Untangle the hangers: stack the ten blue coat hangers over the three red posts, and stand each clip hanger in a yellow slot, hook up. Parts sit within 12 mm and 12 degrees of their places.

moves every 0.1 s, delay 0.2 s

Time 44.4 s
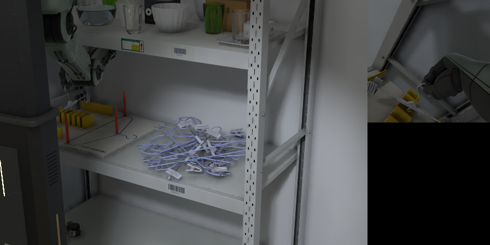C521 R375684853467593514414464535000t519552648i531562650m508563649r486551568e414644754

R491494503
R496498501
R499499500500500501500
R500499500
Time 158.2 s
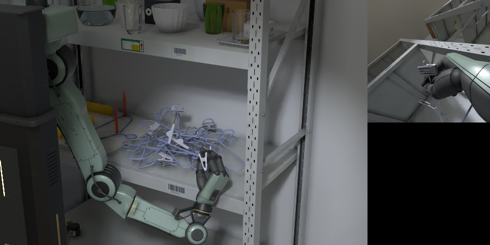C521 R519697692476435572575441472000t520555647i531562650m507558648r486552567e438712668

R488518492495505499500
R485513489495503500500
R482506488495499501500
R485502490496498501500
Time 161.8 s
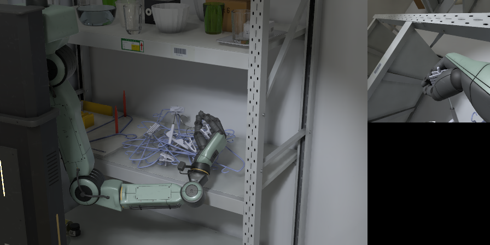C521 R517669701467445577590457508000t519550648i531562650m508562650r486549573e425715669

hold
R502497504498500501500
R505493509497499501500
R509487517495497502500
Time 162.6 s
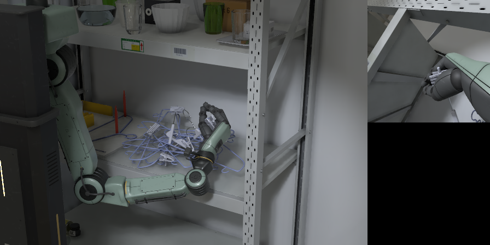C521 R523662711467452581592464516000t519550648i531562650m508562650r486549573e430714669

R510487521483504512500
R509488519483505513500
R509488519483506513500
R510490520483505510500
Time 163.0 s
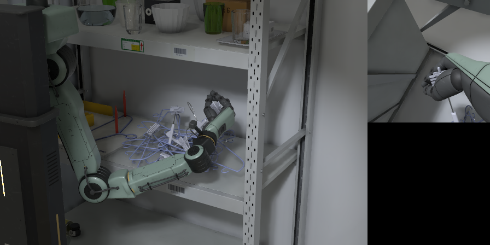C521 R528656721476467591597484520000t519550648i531562650m508562650r486549573e432714670

R512492522484503507500
R515494527486501502500
R517497531486499498500
R518501534486498496500
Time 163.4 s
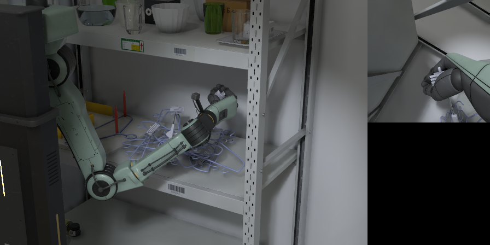C521 R534653732483488598598498517000t519550648i531562650m508562650r486549573e441711671

R518506534486499496500
R517511533486501496500
R516514532486501496500
R514514528487499496500
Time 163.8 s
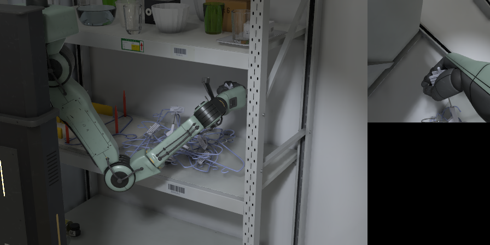C521 R542657747481509598598496520000t519550648i531562650m508562650r486549573e453705677

R512514523487498497500
R511515520487496498500t501510497i499494498m499495498
R510515519487494498500t502520492i497490495m499490495r500500499
R510516518487493498500t503525489i496487494m499488493r500501497
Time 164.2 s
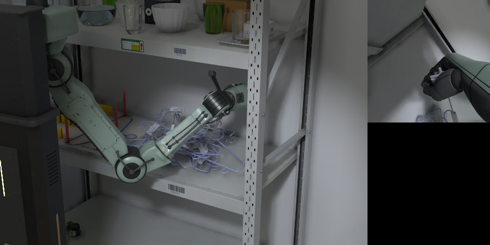C521 R547664757477529593597496525000t519551647i531561650m508561650r486549573e461700682

R511516519488494499500
R510515518489495499500r500501497
R508514516490495499500r500501497
R507514514493497501500
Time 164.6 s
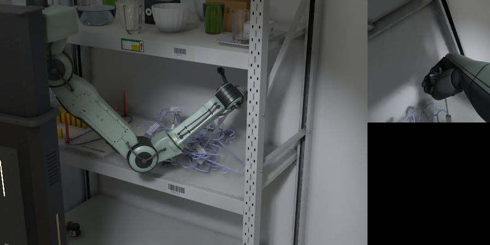C521 R552672765469546584594500535000t519554647i530561650m507560649r486551570e469693687

R508515513495499502500
R508516513496499503500
R507516514496499503500
R507515514496499503500
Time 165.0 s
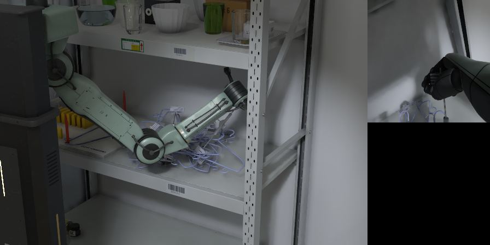C521 R555679771464551578592506539000t519554647i530561650m507560649r486551568e474688691

R507515513496499503500
R507515513496499502500
R506514512497499502500
R505510508498499502500
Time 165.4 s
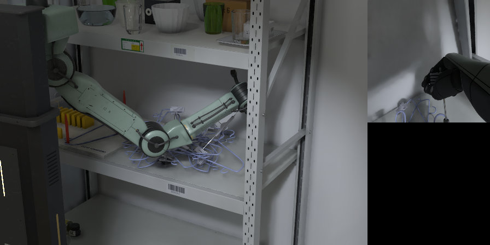C521 R558686777460554574591513540000t519554647i530561650m507560649r486551568e477684695

R503507505498500501500
hold
R500500501
hold
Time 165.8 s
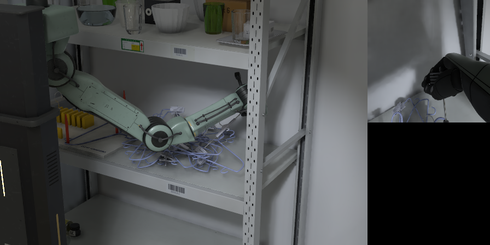C521 R559690780458555572590516541000t519554647i530561650m507560649r486551568e479681697

hold
R501503500499499500500
R501508501498499499500
R502514502496498499500
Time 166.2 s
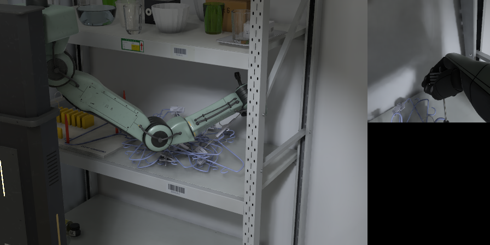C521 R560690780457556571590516541000t519554647i530561650m507560649r486551568e479681697

R502520502495497499500t503519492i498489495m500490495
R503522502495497499500t502512496i499492497m501494497r500501499
R503522502494497499500t502513495m500493496
R503521502495498499500t501508497i498495498m500496497
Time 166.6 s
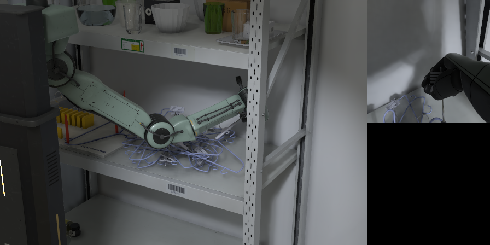C521 R561699781455561566588518544000t520553647i531561650m508561649r486552568e481678698

R502519502496498499500t501510496i498493497m499494497
R501513501497498498500t501513495i497492496m500493496
R501508501498499499500t502515494i497491496m499491496
R500505500498500500500t502518493i497489496m499490495
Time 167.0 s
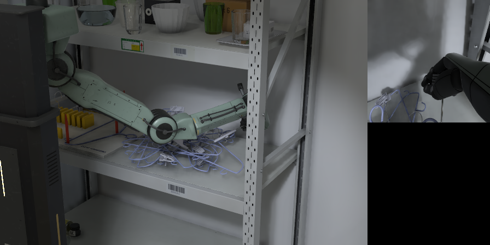C521 R562707781454565560587520546000t520553647i531562650m508561649r486552567e483675700

R500501500t503520491i497488495m499489494
Rt503522490i497486494m499488493
Ri497487494m499489493
Rt503522490i496487494m499488493
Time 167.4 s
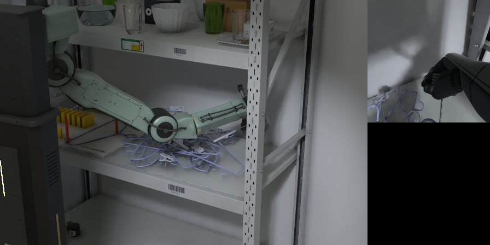C521 R562708781454566559587520546000t520555647i532561650m507560649r486552567e483675700

Ri496488495m500489494r500499501
Rt502508495i498498498m500499497r500498503
Rt500483501i501516501m500513501r500498506
Rt500472502i501529501m499526502r500496509
Rt500471503i500525501m499529502r500497508
Rt499480501i499515500m500518501r500499506
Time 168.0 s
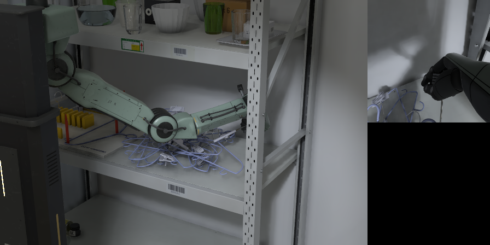C521 R562708781454566559587520546002t520547646i532570650m508568649r486550572e483675700

Rm500507500r500501503
Rm500501500
Rm500500499
Rt500500501i499499499m501499499
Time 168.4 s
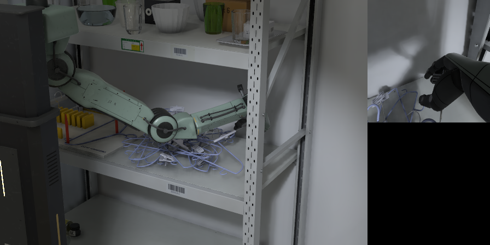C521 R562708781454566559587520546051t520522649i532591651m507592651r486548579e483675700

Rt500501500
Rt500501500
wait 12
R500499500
R501497499
R504492497
R508484492
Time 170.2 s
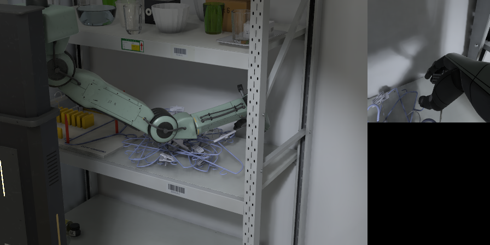C521 R562708781454566559587520546050t520522649i531590650m508591650r486548580e483675700

R511477489
R511472489500501499500
R509470491499502499500
R505468497498504500500
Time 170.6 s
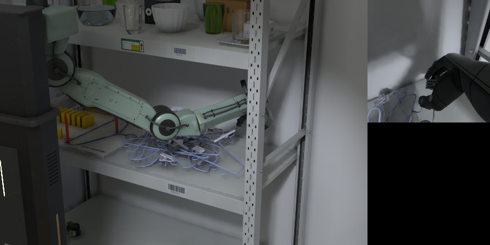C521 R566700777454566559587520545050t520522649i531590650m508591650r486548580e486671699

R501470502498506501500
R499479504498505501500
R499488503498502500500
R500495501
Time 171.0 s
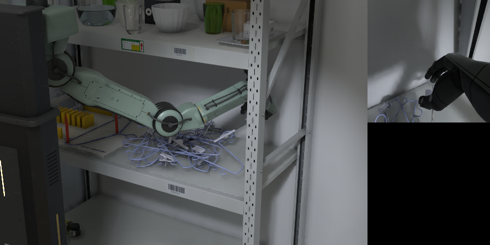C521 R568687776458568560590521538050t520522649i531590650m508591650r486548580e487669700

R500498500500500500500
hold
hold
R499499501499499498500t500502500i500499500m500498500
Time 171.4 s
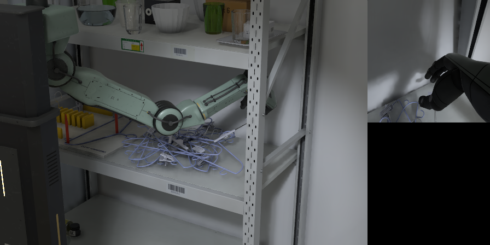C521 R567685777459569560590522537050t520522649i531590650m508591650r486548580e487669701

R497498504498497494500t500505500i500495500m500495500
R492496508497494488500t500508500i500492500m500492500
R487495512495492483500t500510500i500490500m500490500
R484494515493490479500t500511500i500490500m500489500
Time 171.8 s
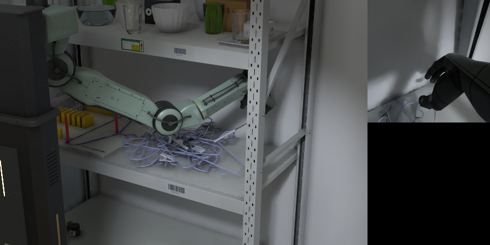C521 R567684778462573557590516540043t520525649i531587650m508587650r486548580e486670702

R484493516492489477500t500501500i500499500m500499500
R483494516492488477500t500507498i500497499m500496499r500500499
R482496514493488477500t499500500i500499500m500498500r500500501
R479502508493488478500t500503500i500496500m500495500r500500501
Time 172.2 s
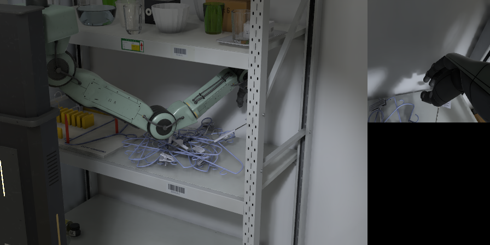C521 R561682784481588544584492553026t520534649i531579650m508579650r486548580e479676707

R475508502493489479500t500502501
R471514497492488479500t500502500i500499500m500499500
R468518493491488478500t501512497i499495499m499494498r500500497
R467520491491487478500t500501500i500500501m500499500r500500499
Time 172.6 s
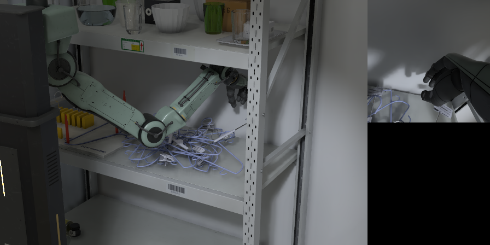C521 R552684786506595532567473569017t520538649i531575650m508574650r486548580e467688708

R466521491491487478500t500501500i500501500
R467521491492487478500t499495501i500500501r500500501
R467521491492487478500i500499500r500500501
R469520491492489479500
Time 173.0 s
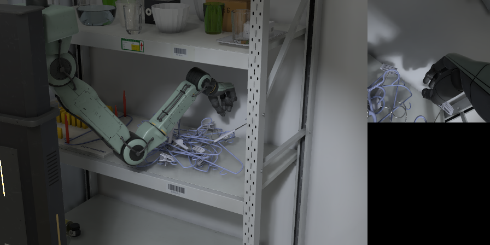C521 R538692782535591523541464584013t520541648i530574650m508572649r486548579e450702701

R474518492492490482500
R482513495495493488500
R490507497497496494500
R496503499499498498500
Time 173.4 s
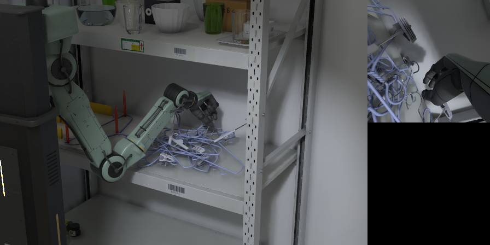C521 R526700778557579520515466593015t519539648i530573650m508573650r486548580e435710694

hold
hold
hold
R503505501
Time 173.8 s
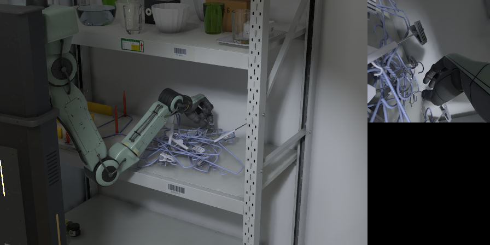C521 R525701777560578521511466593015t519539648i530573650m508573650r486548580e434711693

R508510502500499501500
R512514503
R514516504501499501500
R511514503
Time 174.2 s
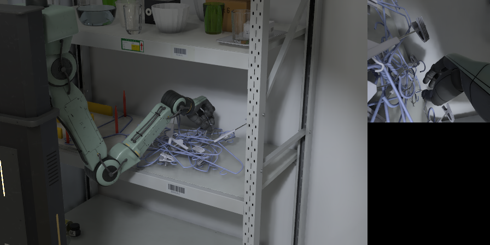C521 R528705778559578521511467594015t519539648i530573650m508573650r486548580e435711693

R506508502
R502503501
R500501500
hold
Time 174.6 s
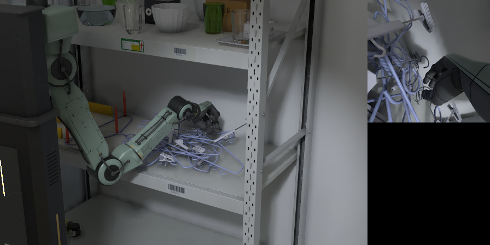C521 R531709780558578522511466593015t519539648i530573650m508573650r486548580e436710693

hold
R501501500t500501500i500498500m500499500
R501502501t500504500i500495500m500495500
R501501501
Rt500504500i500495500m500495500
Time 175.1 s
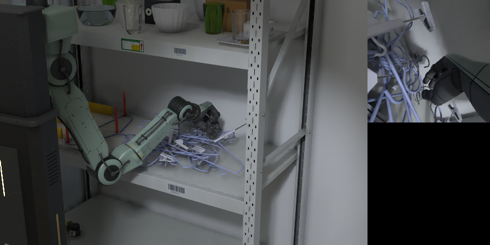C521 R532710780558578522511466593012t519540648i531571650m508571650r486548580e436710693

Rt500503500i500495500m500495500
Rt500503500i500495500m500495500
Rt500503500i500495500m500496500
Rt500504500
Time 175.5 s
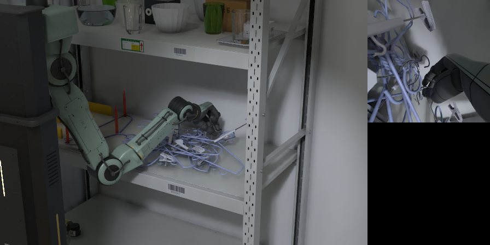C521 R532710780558578522511466593001t519545648i531565650m508564650r486548580e436710693

Rt500504500
Rt500504500
Rt501504499i499497499m500497499r500500499
Rt501509496i499494497m499495497r500500496
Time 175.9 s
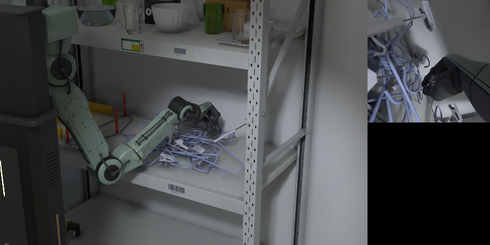C521 R532710780558578522511466593000t519548649i531562650m508562650r486548580e436710693

Rt502513495i498492497m499493497
R500496501m499494497r500500496
R500490502499500500500r500500497
R499482504498500500500t501512496r500500497
R499475505497500500500m500494497r500501497
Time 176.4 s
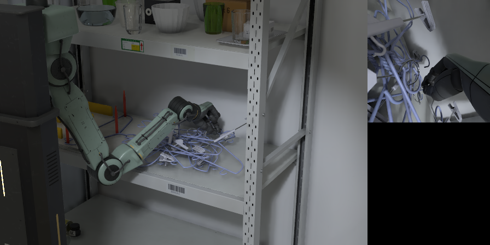C521 R532708780558578522511466593000t520550648i530559649m508560649r486548575e437710694

R500474506497500500500r500501497
R500475506498500501500i499496498r500501497
R500476506499501501500r500501497
R500475506501502501500i499494498
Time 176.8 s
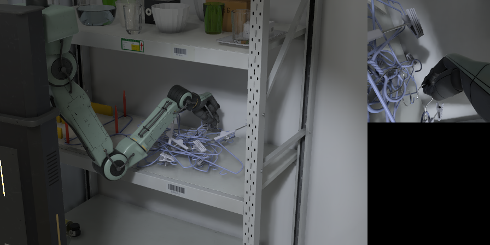C521 R531698782558579519510470595000t519551648i530559649m509560649r486549571e442706699

R500475504507507501500t502509497i499494498m499495498r500501498
R500476501512512502500t501505498i499498499m499498499r500502498
R499476499515513502500t501504499i499497499m499497499r500501499
R499474499515513502500t501506498i499496499m499496498
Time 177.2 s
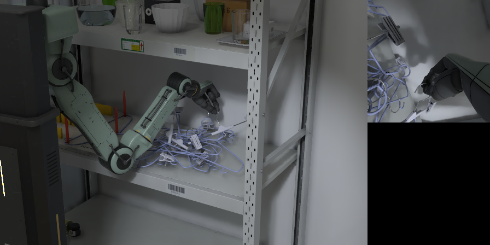C521 R532687784558579520519464591000t519551648i531559650m508560649r486551568e444705702

R499471499512511501500t502508497m500495498
R499469500510508501500t502509497i498494498
R499475500506505501500t502510496m500495497
R500483500503503500500t501504499i499499499m500500499
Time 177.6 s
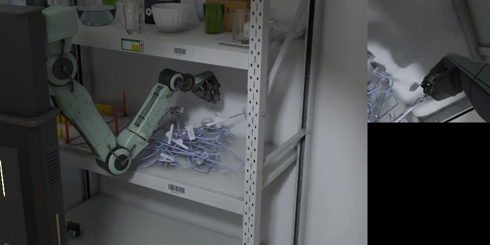C521 R531675784559576525535447577000t519551647i531559650m508559649r486552567e443704703

R500492500i499497499m500499500r500500501
hold
R500500500t501506498i499495498m499497499
Rt501508498i498494498m499496498
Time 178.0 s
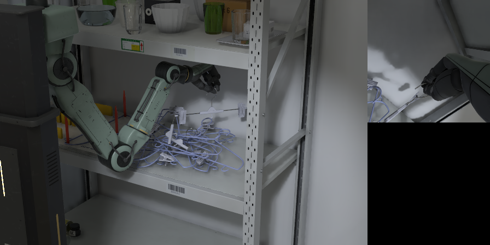C521 R531669784560575527538444573000t519551648i531560650m508559649r486551568e444703705

Rt500505499i499496499m500498499r500500499
R498498500501500500500
R496496502502499500500m500498499
R490491505506495501500t501506498r500500501
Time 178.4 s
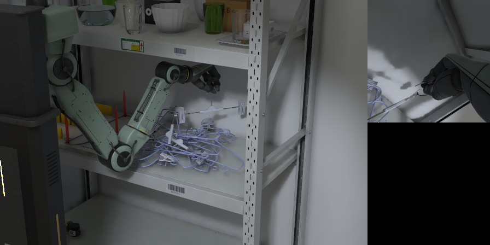C521 R531669784560575527538444573000t519551648i531559650m508558649r486552568e444704705

R483485508511492501500i499496499
R477480510515489502500t501507498m500497499
R473477512518487502500t501509497i498495498m500496498
R471476513519486502500t501510497i497494498m499495498r500500499
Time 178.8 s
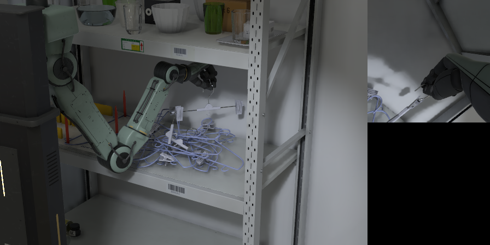C521 R525663787556572541533435569000t520550648i532559650m508559649r486552568e443705703

R471475515519486502500t501511496i497493497
R471477515518486503500t501513495i497492497m499494497
R470481515516487502500t501514495m500493497
R467489515511489501500
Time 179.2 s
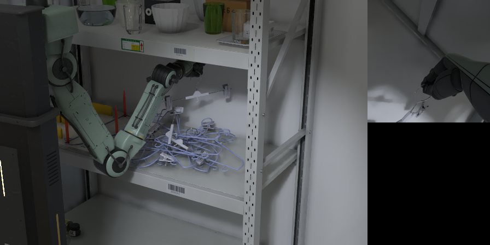C521 R512652795543558569522419554000t520551648i531559650m508558650r486552567e440707700

R462497516505492501500i497491497
R458502518501494500500t501515495
R456506518498495499500m498493496
R455509517496496499500
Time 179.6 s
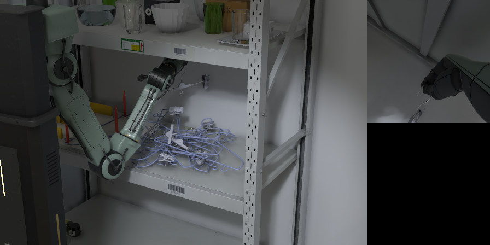C521 R495648802531549582517413546000t520550648i531558650m509558650r486552567e434709700

R455508517495496499500
R455508517495496499500
R455509517496496499500
R454509518496496499500
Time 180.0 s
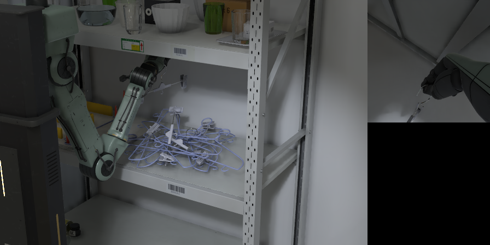C521 R475651810527553580512415552000t519550649i530558650m507558650r486552567e426711701

R452508518495496500500
R453508518495496500500
R455508518496495499500
R455509517496495499500
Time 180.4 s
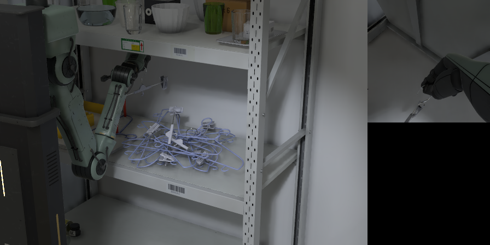C521 R454656818523558578508419558000t519550649i530558650m507558650r486552567e419711704

R455508517496496499500
R455508517496496499500
R455508517495496499500
R456508517495496499500
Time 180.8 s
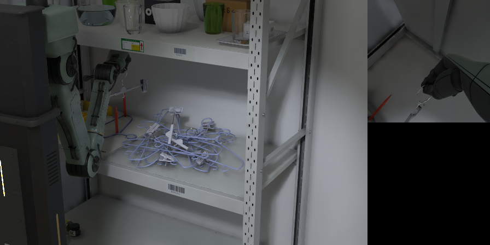C521 R434660826520563575503423564000t519550649i530558650m507558650r486552567e413710708

R456508517496496499500
R456509518496496500500
R456509518496495500500
R458511519496494502500
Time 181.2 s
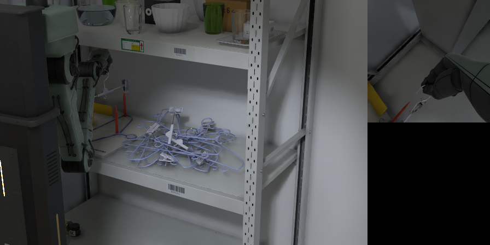C521 R414664834517568572498428569000t519550649i530558650m507558650r486552567e406708713

R459513521497494503500
R459515523497493504500
R458516524497492505500
R460516524497492505500
